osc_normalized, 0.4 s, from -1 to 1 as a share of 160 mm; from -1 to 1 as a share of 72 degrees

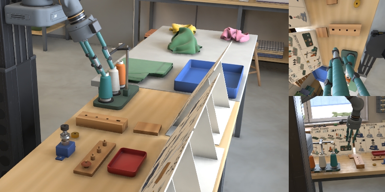R 507 -309 199, 40 18 -90, -65 -63 -42, 45. Base. Camera 1075 -1656 682, -27 89 -37, 95 30 3

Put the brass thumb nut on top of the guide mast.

[-0.081, -0.449, -0.350, -0.096, 0.116, 0.186, 0.30, 0.000, 0.000, 0.000]
